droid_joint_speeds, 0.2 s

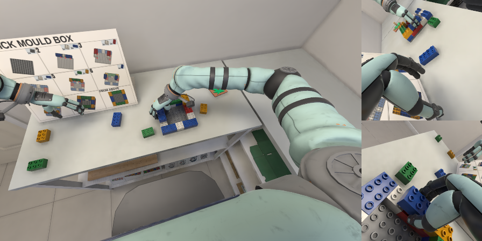R joints 69 47 -70 101 109 -58 -20, 444 -36 38, -1 2 -100, -5 100 2, 26, tips 12 21 104, 20 59 105, 5 59 105. L joints 60 73 -56 85 144 -79 -51, 503 301 86, 0 0 -100, -4 100 0, 62, tips 13 -2 104, 20 -77 105, 6 -77 105. Torso joints 224. Base. Head -15 53. Camera 140 -19 529, 46 -16 -87, -26 -96 4

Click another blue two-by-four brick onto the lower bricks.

[-0.01, -0.01, 0.00, -0.01, -0.01, 0.01, -0.01, 0.87, 0.000, 0.000, 0.000, 0.000, 0.000, 0.000, 0.000, 0.000, 0.000, 0.00, 0.00, 0.00, 0.00, 0.00, 0.00, 0.00, 0.23, 0.000, 0.000, 0.000, 0.000, 0.000, 0.000, 0.000, 0.000, 0.000, 0.000, 0.000, 0.000, 0.00, 0.00, 0.00]
